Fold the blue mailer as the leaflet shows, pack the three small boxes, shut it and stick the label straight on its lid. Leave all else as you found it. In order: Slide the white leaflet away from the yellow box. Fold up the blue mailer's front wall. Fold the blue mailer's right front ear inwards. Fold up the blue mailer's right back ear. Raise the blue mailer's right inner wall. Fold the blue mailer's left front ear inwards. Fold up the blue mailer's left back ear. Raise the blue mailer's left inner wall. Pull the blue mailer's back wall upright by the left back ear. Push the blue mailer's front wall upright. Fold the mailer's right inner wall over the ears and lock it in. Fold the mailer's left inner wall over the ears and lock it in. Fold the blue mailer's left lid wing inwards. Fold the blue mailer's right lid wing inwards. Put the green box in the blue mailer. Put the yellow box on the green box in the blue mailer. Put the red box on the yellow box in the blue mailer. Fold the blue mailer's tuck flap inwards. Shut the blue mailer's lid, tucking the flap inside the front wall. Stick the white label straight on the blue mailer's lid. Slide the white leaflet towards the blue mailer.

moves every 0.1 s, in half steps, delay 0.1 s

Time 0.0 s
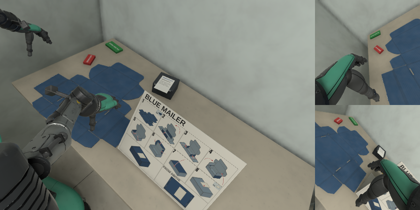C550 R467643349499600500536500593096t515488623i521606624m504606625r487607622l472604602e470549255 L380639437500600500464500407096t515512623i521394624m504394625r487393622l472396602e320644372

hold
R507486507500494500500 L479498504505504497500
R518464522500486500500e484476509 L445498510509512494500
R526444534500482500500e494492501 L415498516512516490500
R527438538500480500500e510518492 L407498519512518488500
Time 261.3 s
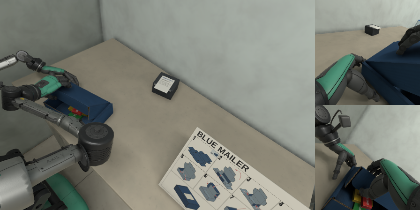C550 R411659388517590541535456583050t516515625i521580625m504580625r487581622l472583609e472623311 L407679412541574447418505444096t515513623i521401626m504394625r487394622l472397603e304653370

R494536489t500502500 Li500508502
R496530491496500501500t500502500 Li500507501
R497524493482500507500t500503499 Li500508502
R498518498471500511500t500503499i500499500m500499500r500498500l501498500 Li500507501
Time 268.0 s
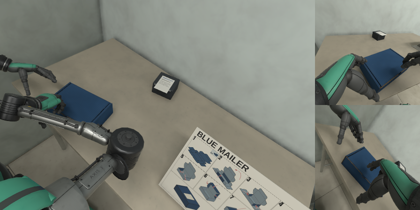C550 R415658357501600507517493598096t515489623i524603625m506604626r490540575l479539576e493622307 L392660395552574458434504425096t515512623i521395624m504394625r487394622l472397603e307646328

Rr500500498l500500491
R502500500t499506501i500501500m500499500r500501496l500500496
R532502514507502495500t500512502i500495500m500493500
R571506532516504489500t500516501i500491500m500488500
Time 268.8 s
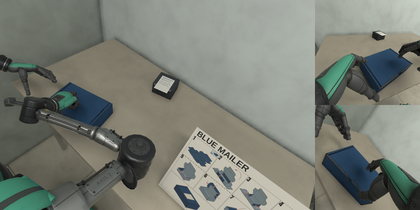C550 R432659365510598519519479596069t515507624i523590625m506591625r490540566l478539560e503620300 L392660395552574458434504425096t515512623i521395624m504394625r487394622l472397603e307646328

R603510548523508484500t500512500i500490500m500488500e539492459
R601510546523506484500t500510500i500489500m500488500e534494460
R603510547523506484500t500500499i500498500m500498500e530498461
R601510546523506484500t501511497i500493498m500494498r500500498l501500498e523498464
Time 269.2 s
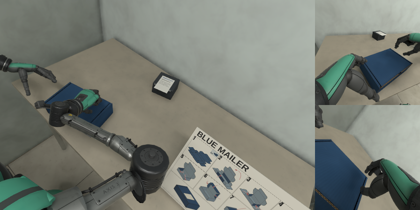C550 R453661376521592534521462590039t515521625i523575626m506575625r490540566l478539560e511618292 L391660395552574458434504425096t515512623i521395624m504394625r487394622l472397603e307646329

R603512547523508484500t500502500i500496500m500496500r500500499l501500500e518502469
R601510546523508486500t500506499i500495499m500495499l501500500e513504474
R601512546521508486500t499495502i500501501m500501501r500500501l500500501e510506480
R601510548523506484500t500503500i500498500m500498500e507508485
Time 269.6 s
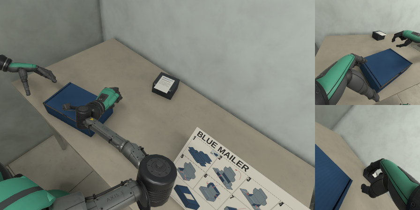C550 R474663386532583546520446582028t516527624i523569625m506570625r490540565l479539559e515618286 L391660395552574458434504425096t515512623i521395624m504394625r487394622l472397603e307646328

R603510548523506484500t501513497i499493499m500493498r500500498l500500498e502510490
R601510548523506484500t500499500i500499500m500499500r499500500l500500501e499514496
R601510548523508486500r500500501l500500501e493514503
R601514546523508486500i501504501r500500501e488520510
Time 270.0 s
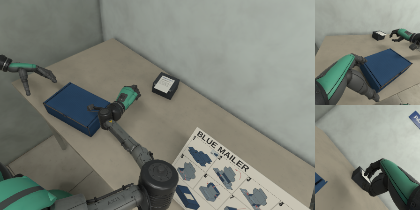C550 R497664397544569557517431570022t516530623i523567625m506567624r490540565l479539559e515621284 L392660395552574458434504425096t515512623i521395624m504394625r487394622l472397603e307646329

R601510548523506484500e482520517
R597510545523506484500e475522524
R567508533516504489500e479516522
R530502516
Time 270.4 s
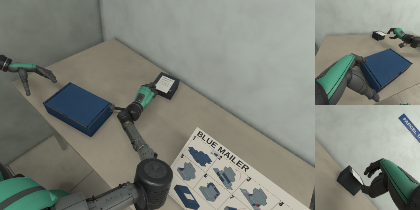C550 R518666407553555565512420558029t515525624i524569626m506569625r490540566l479539560e511624287 L392660395552574458434504425096t515512623i521395624m504394625r487394622l472397603e307646328

R504500503
hold
hold
R506512511506502499500t500505500i500495500m500496500
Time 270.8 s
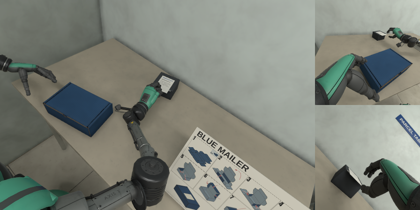C550 R519666408554553565511419557029t515525624i524569626m506569625r490540566l479539560e511624288 L392660395552574458434504425096t515512623i521395624m504394625r487394622l472397603e307646329

R512522525511500496500i500494500
R515528529511500494500t500505500m500495500
R515522529511500494500t500507498i499496499m500497499r500500499l500500499
R513518525t500501500i500499500m500499500r499500500l501500500
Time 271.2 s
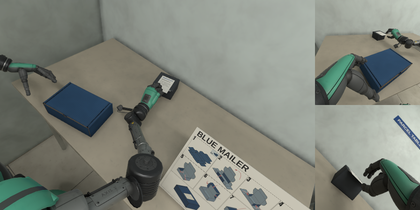C550 R522670413555548568509415552019t515530624i524563626m506564625r490540566l479539560e504629294 L392660395552574458434504425096t515512623i521395624m504394625r487394622l472397603e307646329

R512510525505500497500t500504499i500497499m500498499r500500499l500500499
R512506523502500498500t501511497i499494498m500494498r500500497l500500498
R510504522t500498501i500501500m500500501r500500501l500500501
R510502520r500500501l500500501
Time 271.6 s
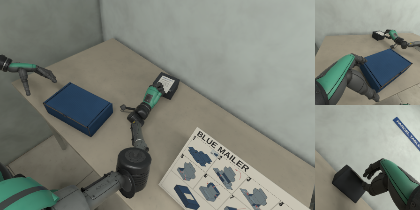C550 R524673418556544570508413549006t516538622i523558624m506560623r490540564l478539558e498631299 L392660395552574458434504425096t515512623i521395624m504394625r487394622l472397603e307646329

R508502520
R506500511
hold
R502498500
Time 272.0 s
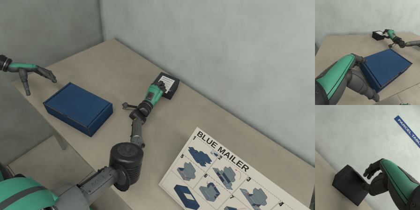C550 R526673421556545570508413549017t515531625i524563625m506563626r490540566l478539559e494632301 L392660395552574458434504425096t515512623i521395624m504394625r487394622l472397603e307646329

hold
hold
hold
Rt500506500i500496500m500494500
hold
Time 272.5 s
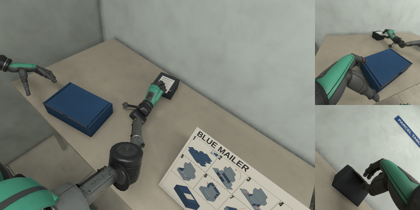C550 R526673422556544570508413549017t515531625i524563625m506563626r490540566l478539559e494632302 L392660395552574458434504425096t515512623i521395624m504394625r487394622l472397603e307646329

Rt500506499i500496500m500494499
Rt500505499i500496500m500494499
Rt500504500i500496500m500495500
Ri500495500m500496500
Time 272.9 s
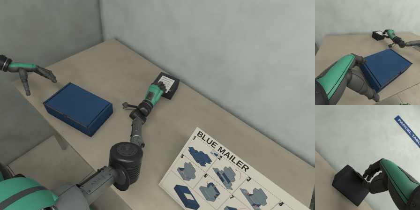C550 R526673422556544570508413549004t515537624i524558625m506555625r490540566l478539559e494632302 L392660395552574458434504425096t515512623i521395624m504394625r487394622l472397603e307646329

Ri500499500m500497500
Rt500504498i499498499m500498499
Rt501510496i499496498m500497498r500500497l501501498
Rt501514494i499493497m499495496
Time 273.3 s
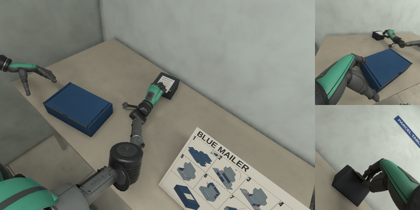C550 R526673421556544570508413549001t515539625i524556626m506552626r490540566l478539559e494632301 L391660395552574458434504425096t515512623i521395624m504394625r487394622l472397603e307646329

Rt501513495r500500497l501501497
Rm499493497r500500497
Rt501511496l500500498
Rr500500497l500500498
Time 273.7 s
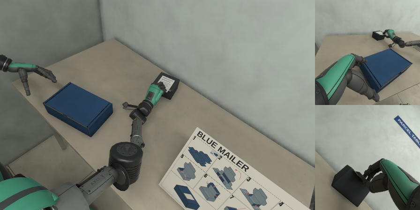C550 R526672422556544570508413549000t515541623i524555625m506552625r490540561l479540556e494632302 L391660395552574458434504425096t515512623i521395624m504394625r487394622l472397603e307646329

Ri498493498l500500498
Rr500501497l500501498
Rl500501498
hold
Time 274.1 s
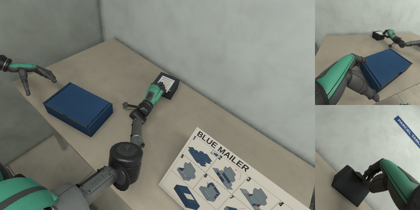C550 R526672422556544570508413549000t515541623i523555625m506552625r490541558l478541553e494632302 L391660395552574458434504425096t515512623i521395624m504394625r487394622l472397603e307646329

Rr500501498l500501498
R500500498
R498494498
R499486496r499502499
R497480493
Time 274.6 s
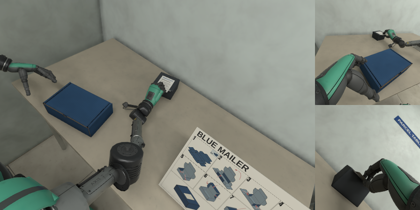C550 R526672422556544570508413549000t515541623i523555625m506552625r490542556l478542551e495632301 L392660395552574458434504425096t515512623i521395624m504394625r487394622l472397603e307646329

R496476489
R492472486t500508497m500495497
R494470487t500505498i499496498
R494470487e528480483
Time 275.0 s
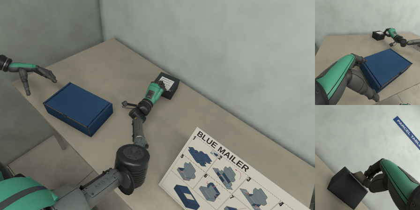C550 R525667419556544570508413549000t515542623i523554625m506552625r490543556l478542551e501629297 L391660395552574458434504425096t515512623i521395624m504394625r487394622l472397603e307646329

R495470485t500506498m500496498e528480483
R492470486e526482483
R492468486e523484484
R494464489
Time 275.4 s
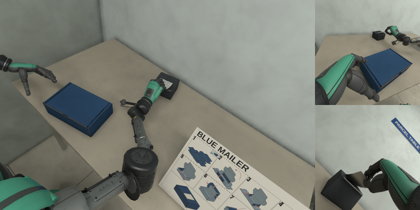C550 R524662417556545570508413549000t515541623i523554625m507552625r490543556l478542551e505626295 L392660395552574458434504425096t515512623i521395624m504394625r487394622l472397603e307646328

R496462489
R496462491
R498458491
R497458493
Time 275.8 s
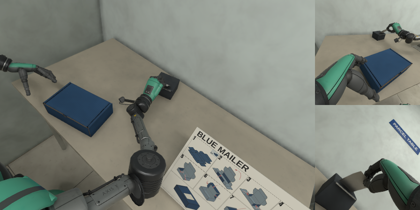C550 R523654415556545570508413549000t515541623i523554625m507552625r490543556l478542551e510622291 L392660395552574458434504425096t515512623i521395624m504394625r487394622l472397603e307646328

R497460493
R497474495
R498488498
hold
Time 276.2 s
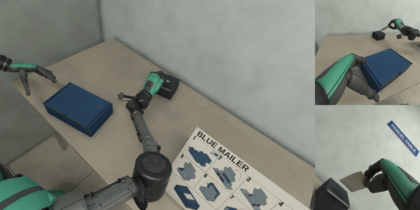C550 R522648413556545570508413549000t515541623i523554625m507552625r490543556l478542551e512620289 L392660395552574458434504425096t515512623i521395624m504394625r487394622l472397603e307646328

hold
hold
R467502492e499500504
R434504485e497502506
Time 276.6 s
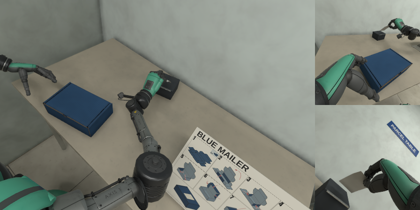C550 R522648414556544570508413549000t515541623i523554625m507552625r490543556l478542551e512620289 L392660395552574458434504425096t515512623i521395624m504394625r487394622l472397603e307646328

R412506483500502500500
R414506483t500508497m499495497
R414508483t500506498i500497499m499495498
R422506483
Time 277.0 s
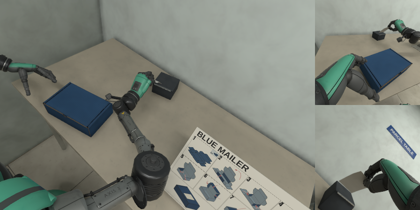C550 R505649410557544569508413549000t515541623i523554625m506551625r490543556l478542551e510622291 L391660395552574458434504425096t515512623i521395624m504394625r487394622l472397603e307646329

R447502490
R478500496
hold
hold
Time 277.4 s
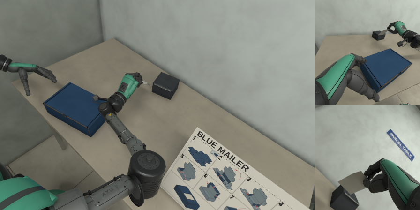C550 R496649408557544569508413549000t515541623i524554625m506551625r490543556l478542551e509624292 L391660395552574458434504425096t515512623i521395624m504394625r487394622l472397603e307646329

hold
hold
B499500500
B490501500
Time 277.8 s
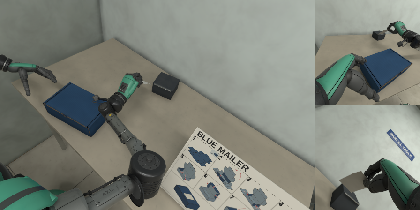C550 R496650408557544569508413549000t515541623i524554625m506551625r490543556l478542551e509624292 L392660395552574458434504425096t515512623i521395624m504394625r487394622l472397603e307646329

B476503500
B464505500
B462505500
B473503500
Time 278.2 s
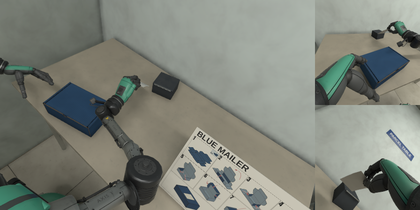C550 R491650400557545569508413549000t515541623i524554625m506551625r490543556l478542551e502624282 L386660387552574458433504425096t515512623i521395624m504394625r487394622l472397603e300646319

hold
hold
hold
hold
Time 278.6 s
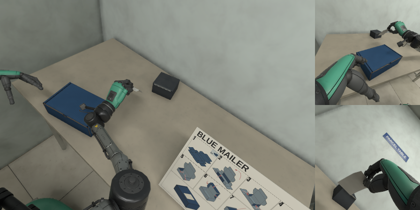C550 R488649395557544569508413549000t515541623i524554625m506551625r490543556l478542551e500624279 L383659382552574458434505425096t515512623i521395624m504394625r487394622l472397603e298646316

hold
hold
hold
hold
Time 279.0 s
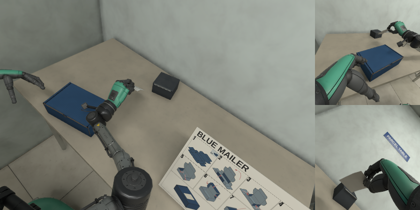C550 R488649395557544570508413549000t515541623i524554625m506551625r490543556l478542551e500624280 L383659382552574458434505425096t515512623i521395624m504394625r487394622l472397603e299646316

hold
hold
R454498485 L509496508508512500500t500498501i500502501m500502500r500502500l500502501
R409498474 L519492516514524501500t500495501i500505501m500505500r500505500l500504502
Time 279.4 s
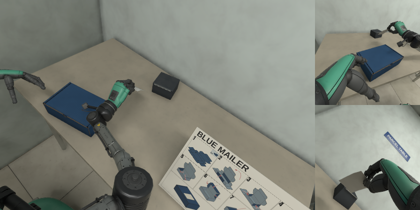C550 R488650396557544569508413549000t515541623i524554625m506551625r490543556l478542551e500624280 L383660383552574458433504426096t515512623i521395624m504394625r487394622l472397603e299646318

R382502469e469520524 L526490523518532500500m500505500l500504502
R386502470500502500500t500508498i499496499m500494497e464520530 L526492523518532500500t500493501i500506500m500505500r500505500l500505502
R384500467t500509497i499495498m499493496e457522532 L526492523518532500500i500505500m500505500r500505500l500505502
R384500467500502500500t500510497e451524533 L524492521518530500500i500505500m500505500r500505500l500505502
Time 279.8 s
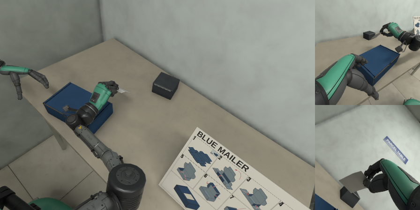C550 R469650390557544569509413549000t515541623i524554625m506551625r490543556l478542551e495627283 L388659387544579457421512440092t515507624i521401625m504399625r487399622l473405607e304645325

R384498467i499494498e444524534 L524490521518530500500i500505500m500505500r500505500l499506501
R386500468e438524535 L527492519518532500500i500505500m500505500r500505500l499504500
R386502468e432524534 L526492521518532501500t500499499i500505500m500505500r500505500l500502500
R394500471500502500500e431520531 L526492521516530501500t500497500i500505500m500505500r500505500l500498499
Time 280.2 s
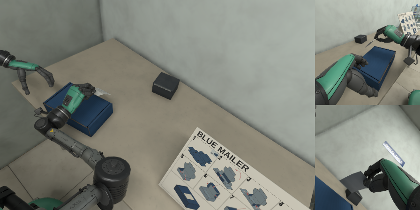C550 R445650384557544569509413549000t515541624i524554625m505551625r490543556l478542551e485632290 L393657391535584459410518461081t515503625i521408625m504406625r487406622l473416611e312644335

R430500480 L524490521518530500500t500496500i500505500m500505500r500505500l499497498
R471498490 L525492519518532500500t500496500i500505500m500505500r500505500l499497498
L527490519518532500500t500496500i500505500m500505500r500505500l499492498
R502500500 L529492520518530500500t500496500i500505500m500505500r500505500
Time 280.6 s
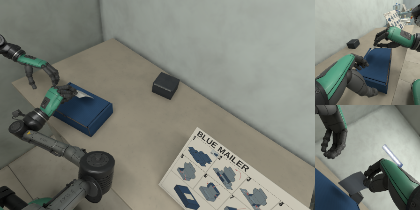C550 R431650379558544568509413548000t515541624i524554625m505551625r490543556l478542551e475635294 L397656396526589463404521485070t515499625i521415625m504412625r487412622l473418611e322641343

L526492521518530500500t500496500i500505500m500505500r500505500
L524492521518532500500t500496500i500505500m500505500r500505500
L524490521518532500500t500496500i500505500m500505500r500505500
L523492517516530501500t500496500i500505500m500505500r500505500
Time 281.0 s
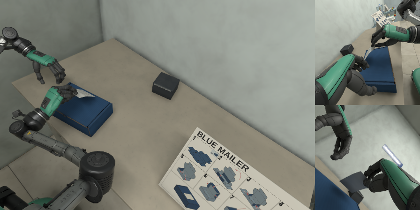C550 R431650380558544568509413548000t515541624i524554625m505551625r490543556l478542551e475635294 L403655400518593469403522509059t515494625i521421625m504419625r487419622l472410609e332637350

L516494511510518500500t500496500i500505500m500505500r500505500
Lt500496500i500505500m500505500r500505500
L498500500502500500500t500496500i501505500m500505500r500505500
Lt500495500i501505500m500505500r500505500
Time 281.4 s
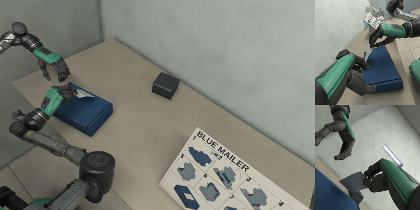C550 R431650380558544568509413548000t515541624i524554625m505551625r490543556l478542551e475635294 L406654403514595474405521524048t515489625i520428625m504425625r487425622l472410609e338633354

Lt500495500i500505500m500505500r500505500
Lt500495500i500505500m500505500r500505500
Lt500495500i500505500m500505500r500505500
Lt500495500i500505500m500505500r500505500
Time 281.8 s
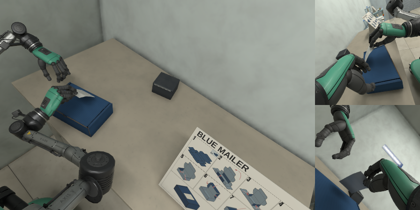C550 R431650380558544568509413548000t515541624i524554625m505551625r490543556l478542551e475635294 L406654403514596475405520524034t515483625i521435625m504432625r487433622l472410609e338633353

Lt500495500i500505500m500505500r500505500
Lt500495500i500506500m500505500r500505500
Lt500494500i500506500m500505500r500505500
Lt500494500i500504500m500505500r500505500
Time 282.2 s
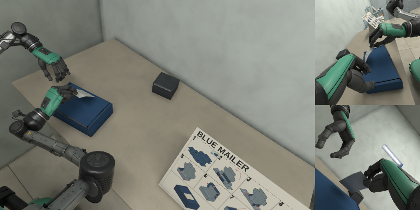C550 R431650380558544568509413548000t515541624i524554625m505551625r490543556l478542551e475635294 L406654403514596475405520524023t515478625i521440626m504438625r488438622l472410609e338633353

Lt500494500m500505500r500504500
Lt500494500
Lt500495500
Lt500495500
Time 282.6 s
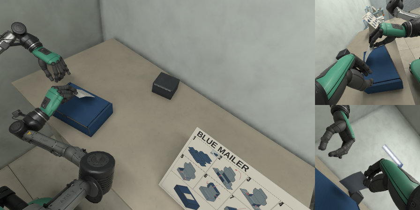C550 R431650380558544568509413548000t515541624i524554625m505551625r490543556l478542551e475635294 L406654403514596475405520524011t515470625i521444626m504444625r488443622l472410609e338633353

Lt500495500
R500502500 Lt500498499i500501499
R502510500498498498500 Lt500493497i500504498m500502499
R502516500 Lt499498500i500499500m499500500l500528501
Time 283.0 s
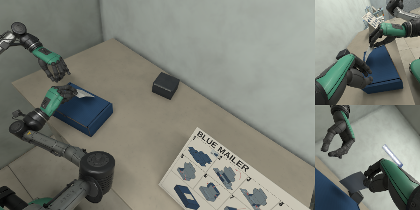C550 R431650380558544568509413548000t515541624i524554625m505551625r490543556l478542551e475635294 L406654403514596475405520524005t516465625i521445625m504445625r488443622l472410609e338633353

R502518500498498498500 Li500498501l500530501
R500518500498498498500 Lm500499500
R499522496 Ll501508498
R496526491
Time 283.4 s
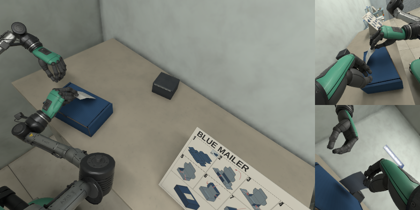C550 R431653380558544569507413550000t515541624i524554625m505551625r490543556l478542551e475636294 L406654403514596475405520524003t515463624i521444625m504445625r488443622l472438610e338633353

R492532486e491528484
R491536484498500502500e490534480
R493538484496500501500
R496534489493500503500
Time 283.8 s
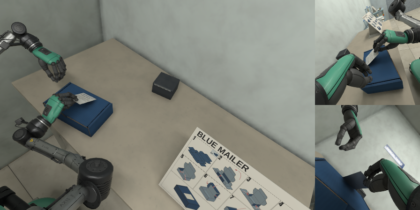C550 R430660378558545568507414550000t515541624i524554625m505551625r490543556l478542551e474641291 L406654403514596475405520524003t515463625i521444626m504445625r488443622l472441609e338633353

R497528493493500503500
R499522496493502505500
R498518498493500505500
R498512498493500503500
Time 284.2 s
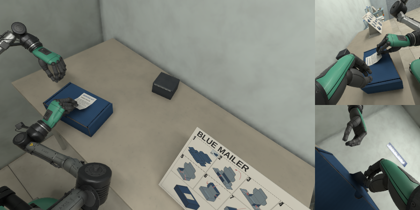C550 R429666376557549566509416554000t515541624i524554625m505551625r490543556l478542551e473644289 L406654403514596475405520524003t515463625i521444626m504445625r488443622l472441609e338633353

hold
hold
hold
L538510493
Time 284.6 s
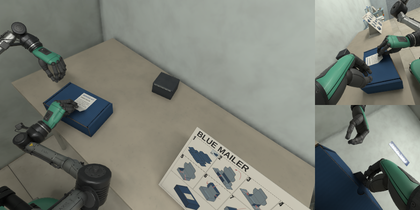C550 R429668376556551565510418556000t515541624i524554625m505551625r490543556l478542551e472644289 L406654403514596475405520524003t515463625i521444626m504445625r488443622l472441609e338633353

L576522486
L599530483
Rt499510496i498494497 L599528483
L595530482
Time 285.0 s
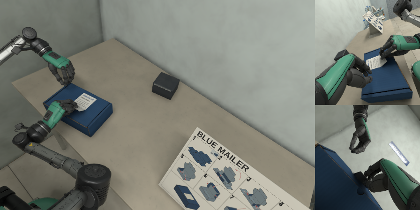C550 R429668376556551565510418556000t515541624i524554625m505551625r490543556l478542551e472644289 L418657401514596474405520524003t515463625i521444625m504445625r488444622l472441609e345634354

L587532482
L567536480
L545540480
L523536486
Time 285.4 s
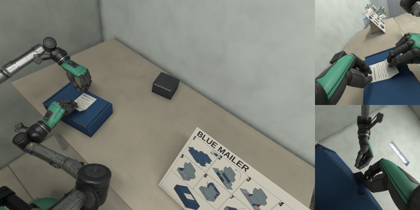C550 R429668376556551565510418556000t514541623i523554625m505551625r490543556l478542551e472644289 L435664397514596474405520524003t515463625i521444626m504445625r488444622l472441609e356634353

L509526494
L502516498
L500518498
Lt500501500
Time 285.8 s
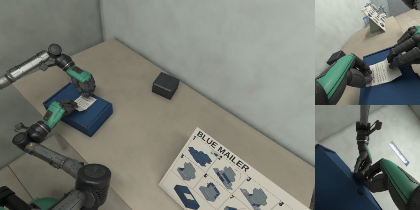C550 R429667375556551565510418556000t514541623i523554625m505551625r490543556l478542551e472644289 L438669395514596475405521524002t515461624i521444625m504445625r488444622l472441609e358636351

hold
hold
Lt499502501
L500512498m500499501
